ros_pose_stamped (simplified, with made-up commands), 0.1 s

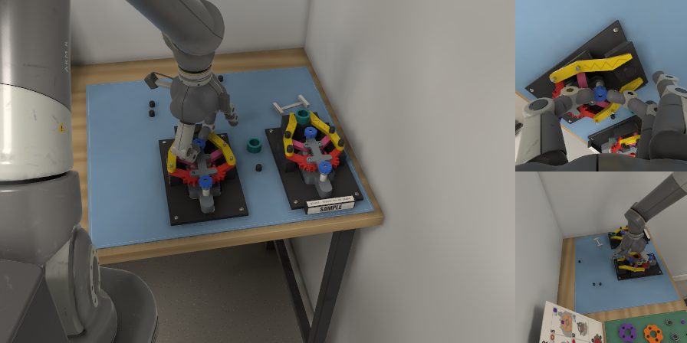R 574 -66 863, 5 -1 -100, 96 -26 5, 19, tips 0 -23 157, 30 96 176, 0 19 159, -30 100 175. Base. Camera -263 -258 1658, 70 6 -71, 14 -99 5
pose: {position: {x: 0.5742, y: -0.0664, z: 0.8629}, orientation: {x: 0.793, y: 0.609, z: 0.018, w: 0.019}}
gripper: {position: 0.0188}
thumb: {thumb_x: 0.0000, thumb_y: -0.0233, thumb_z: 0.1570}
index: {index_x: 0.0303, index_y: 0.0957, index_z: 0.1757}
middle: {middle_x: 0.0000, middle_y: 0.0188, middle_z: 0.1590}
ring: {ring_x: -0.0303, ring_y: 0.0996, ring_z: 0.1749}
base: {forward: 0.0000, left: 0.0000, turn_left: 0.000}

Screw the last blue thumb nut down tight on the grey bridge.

pose: {position: {x: 0.5738, y: -0.0671, z: 0.8626}, orientation: {x: 0.880, y: 0.475, z: 0.011, w: 0.023}}
gripper: {position: 0.0040}
thumb: {thumb_x: 0.0000, thumb_y: -0.0188, thumb_z: 0.1555}
index: {index_x: 0.0303, index_y: 0.0952, index_z: 0.1761}
middle: {middle_x: 0.0000, middle_y: 0.0123, middle_z: 0.1560}
ring: {ring_x: -0.0303, ring_y: 0.1005, ring_z: 0.1737}
base: {forward: -0.0001, left: 0.0000, turn_left: 0.000}
